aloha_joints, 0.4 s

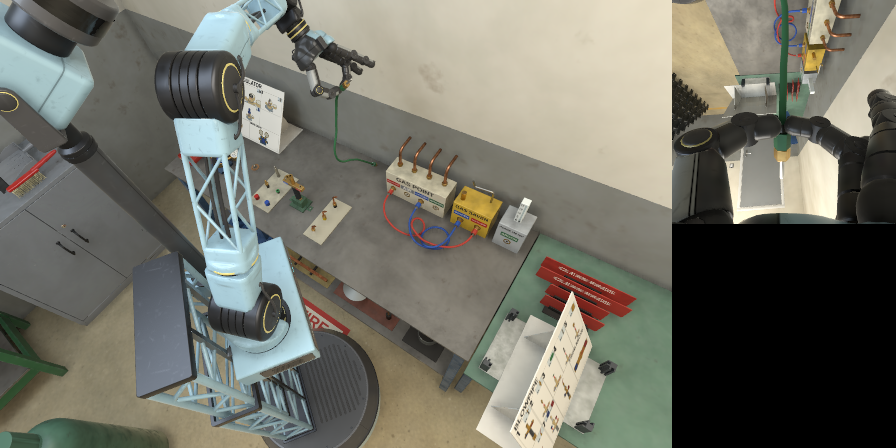R joints -56 22 7 85 -35 89 40, 487 473 643, 37 -45 -81, 85 51 10, 2, tips 0 -15 156, 30 101 174, 0 10 160, -30 108 170. Torso joints 680. Base. Camera 278 -404 1344, 6 55 -84, 94 -32 -15
[-0.983, 0.389, 0.123, 1.491, -0.609, 1.559, 0.695, 0.02, 0.000, -0.015, 0.156, 0.030, 0.101, 0.174, 0.000, 0.010, 0.160, -0.030, 0.108, 0.170, 0.680, 0.000, 0.000, 0.000]

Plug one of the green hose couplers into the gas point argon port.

[-0.918, 0.171, 0.123, 1.693, -0.678, 1.450, 0.483, 0.00, 0.000, 0.004, 0.144, 0.030, 0.101, 0.174, 0.000, -0.022, 0.136, -0.030, 0.107, 0.171, 0.680, 0.000, 0.000, 0.000]
